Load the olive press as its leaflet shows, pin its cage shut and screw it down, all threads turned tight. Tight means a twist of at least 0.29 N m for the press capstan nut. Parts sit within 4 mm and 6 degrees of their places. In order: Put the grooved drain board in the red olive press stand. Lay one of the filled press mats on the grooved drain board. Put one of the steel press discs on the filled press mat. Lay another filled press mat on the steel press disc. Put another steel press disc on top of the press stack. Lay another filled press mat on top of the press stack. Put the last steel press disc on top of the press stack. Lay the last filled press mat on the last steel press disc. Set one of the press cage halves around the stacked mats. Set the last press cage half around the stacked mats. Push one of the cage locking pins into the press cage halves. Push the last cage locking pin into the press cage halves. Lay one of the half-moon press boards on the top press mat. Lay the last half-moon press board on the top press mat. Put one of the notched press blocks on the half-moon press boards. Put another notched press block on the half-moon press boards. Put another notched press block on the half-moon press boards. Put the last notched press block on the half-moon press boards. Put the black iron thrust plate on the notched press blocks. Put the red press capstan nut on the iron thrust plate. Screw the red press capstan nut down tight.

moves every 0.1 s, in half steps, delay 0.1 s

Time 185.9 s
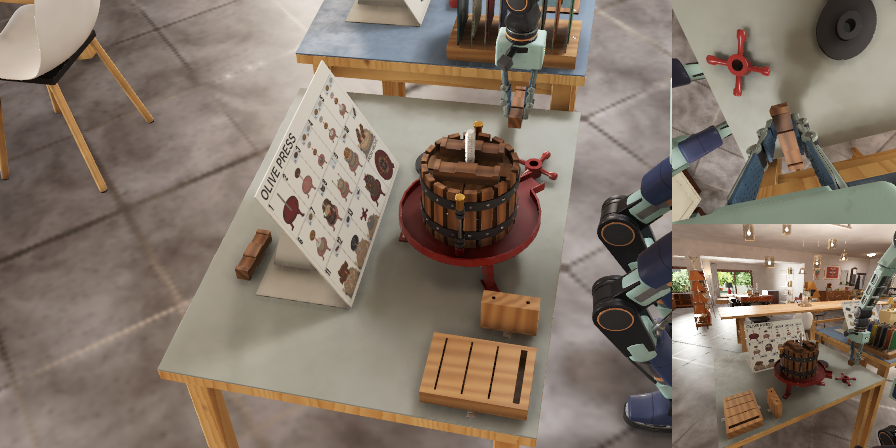C543 R565794634500600500404500528027e608650608

R413420456
R414420450500498500500
R418422442
R421424433
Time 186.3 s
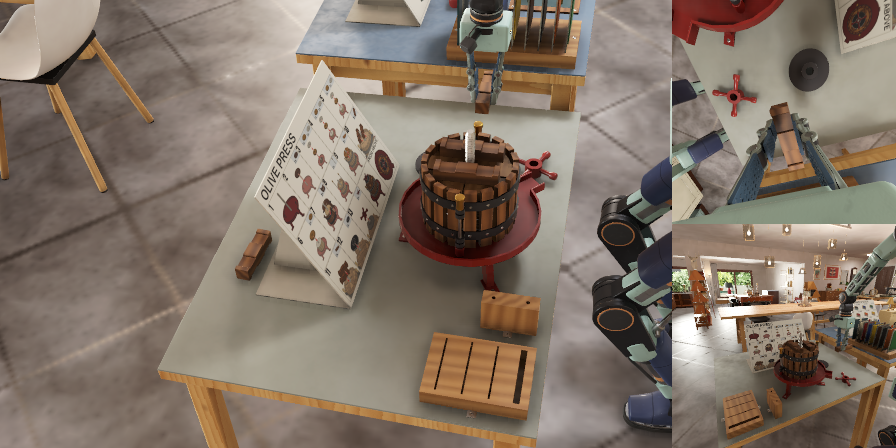C543 R546776624501600500404501527027e609649601

R427428427
R432430420498498501500
R439434413
R447438403
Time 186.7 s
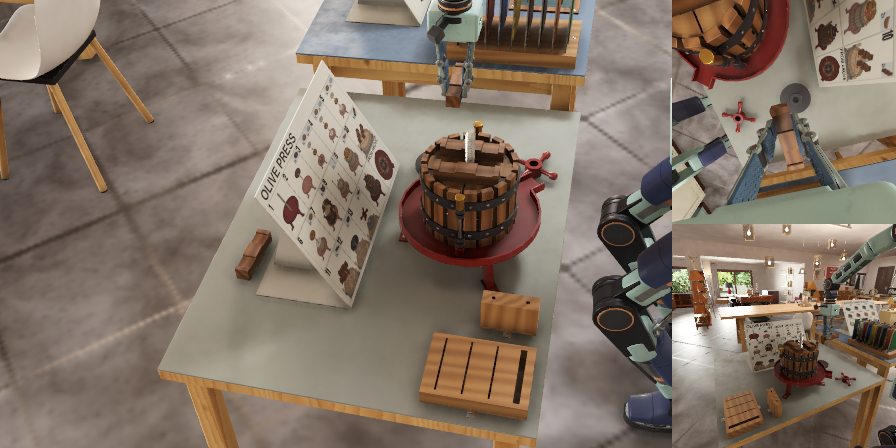C543 R531760607501600500404501527027e608650596

R454444396e487512458
R464452389
R474458382500498500500
R486470378
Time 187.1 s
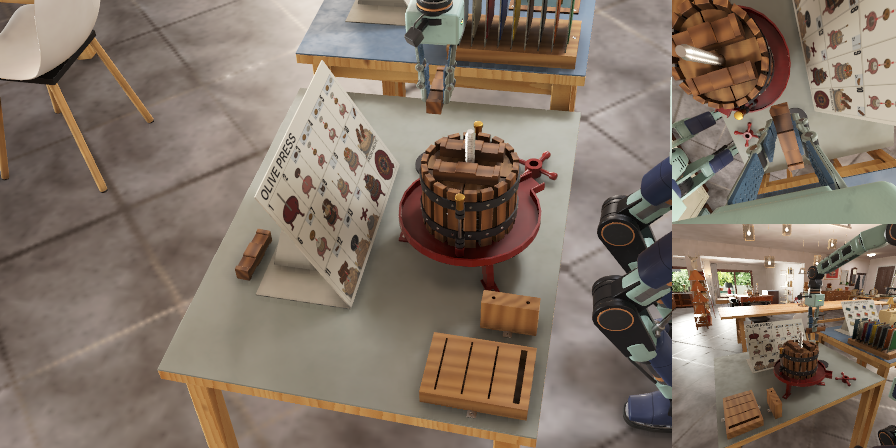C543 R522748584501600500404501527027e605653587

R493480375
R506498383
R513512396498500501500
R513522428
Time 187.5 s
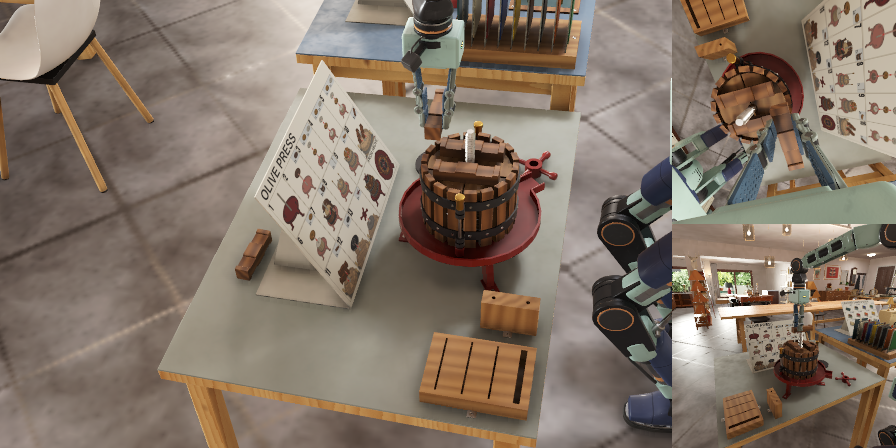C543 R522746558501600501403501526027e604655578

R510526459
R504518485
hold
R500500500
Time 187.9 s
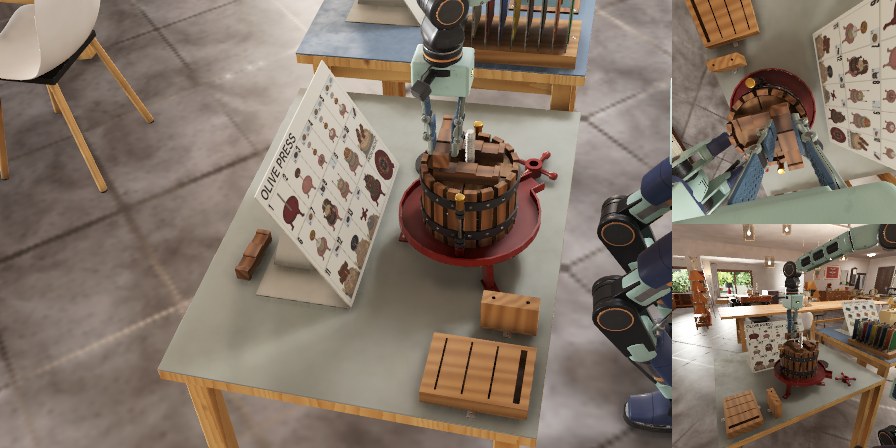C543 R523750550500600500403500526027e604656575

hold
hold
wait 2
R503502500
R507506500498500501500
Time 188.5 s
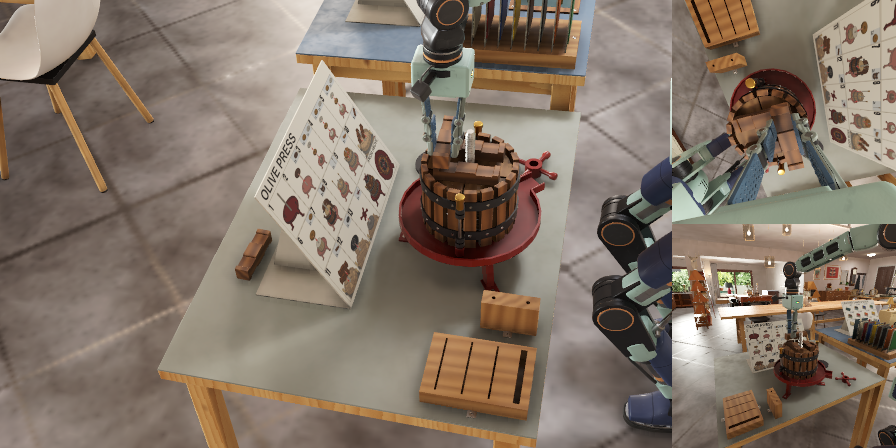C543 R523750550500600500403500526027e604656576

R509508499
R509508499497500500500
R508508497497502500500
R506508498
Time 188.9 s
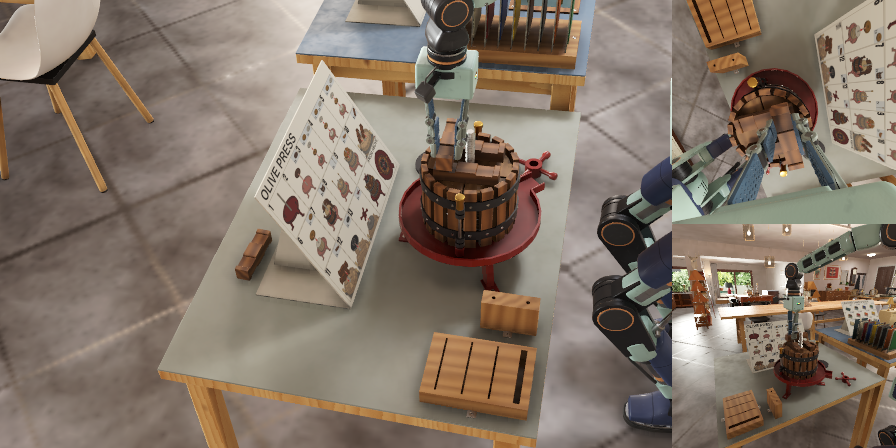C543 R525752549500600498403501526027e605655576

R504506499
R500506500
R500508500
R500512500
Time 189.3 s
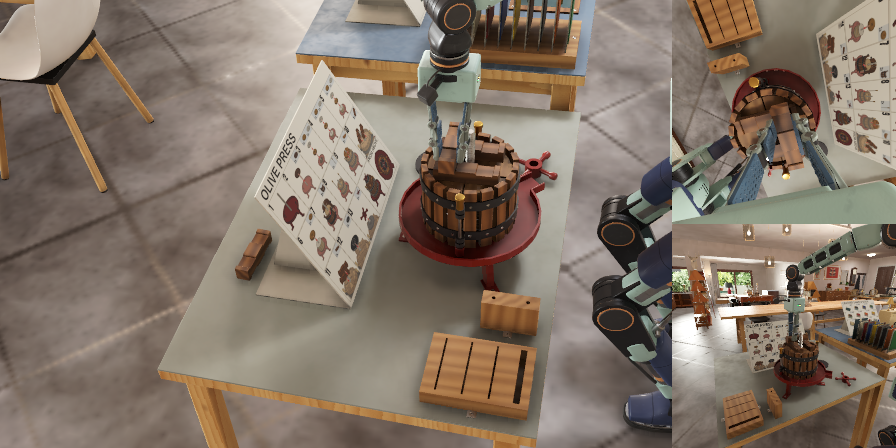C543 R526753549500600498404500527027e606655576

R501512502
R500512500
R500508500
hold
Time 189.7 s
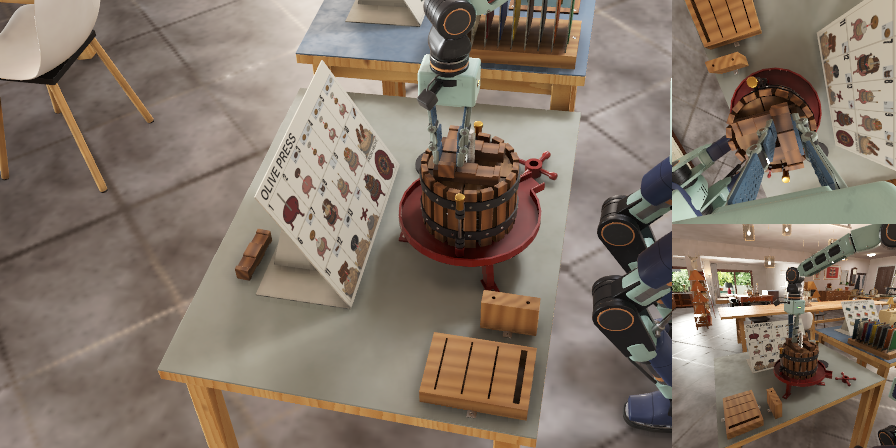C543 R526755549500600498404500527027e605656576

hold
R500504500
hold
hold
R500500500500500500500
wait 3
R500500500500500500510
hold
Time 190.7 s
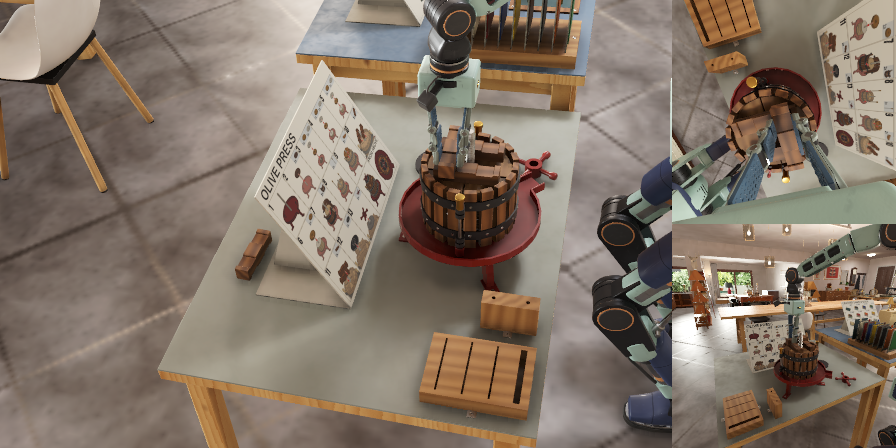C543 R526755549500600499404500527030e605656576

hold
hold
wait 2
R500474500498500501500
R500450500
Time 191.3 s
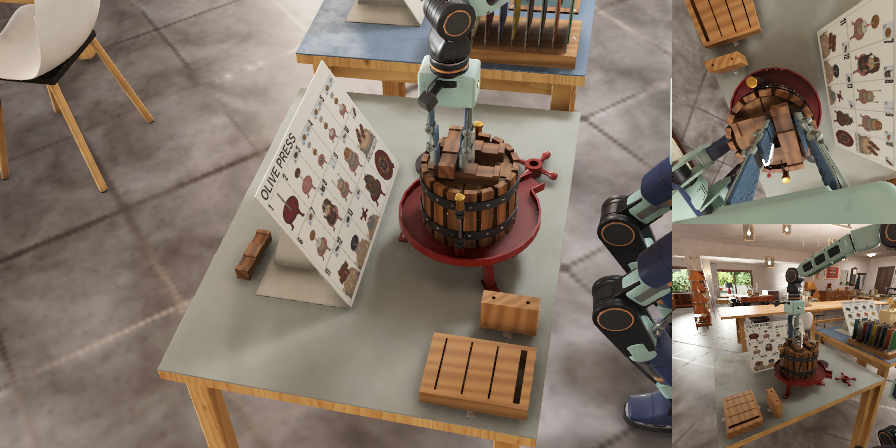C543 R526755549500600498404501527037e606655576

R500440500
R500448500
R500470500
hold
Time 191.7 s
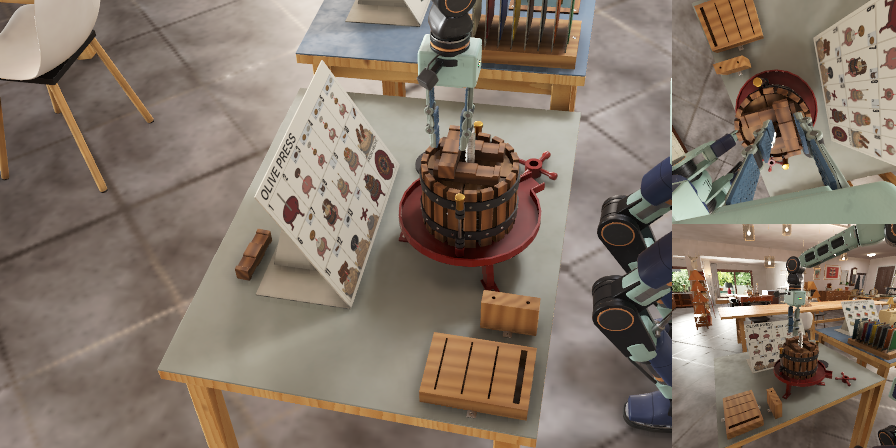C543 R526743549499600498404500527037e608653578

R500500500
hold
hold
B501502500
B502505500
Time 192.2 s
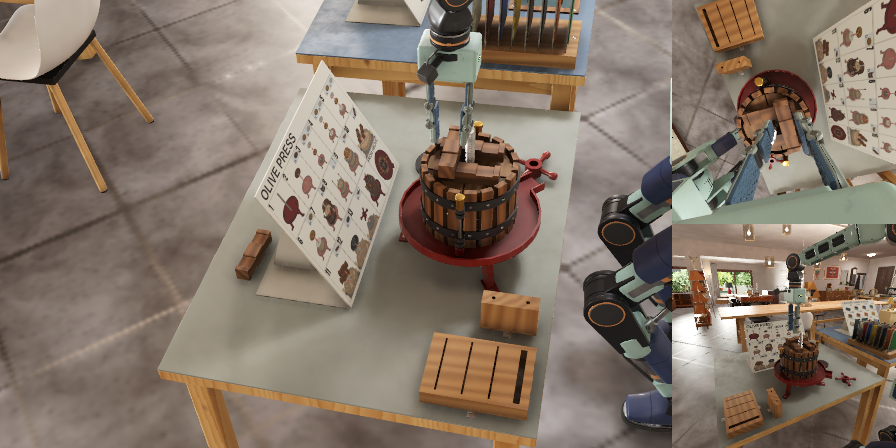C543 R526743549500600498404500527037e608653578

B504509500
B506513500
B507517500
B508521500
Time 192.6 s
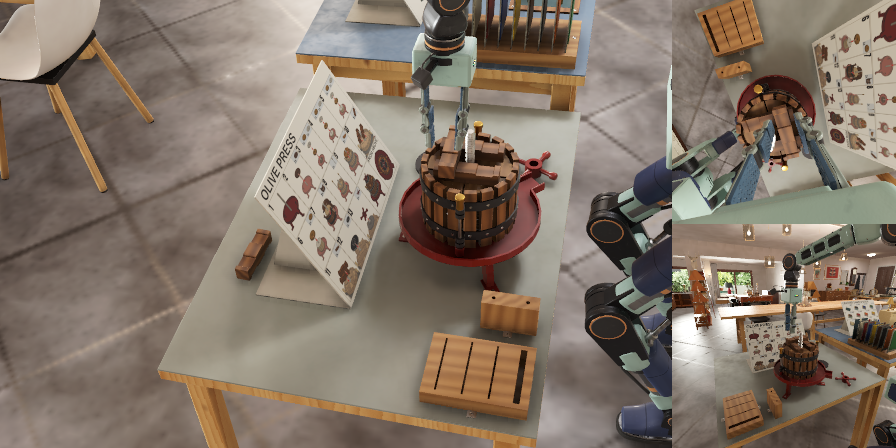C543 R522743545500600498404500527037e604653573

B510524500
B511526501
B512529501
B513532500
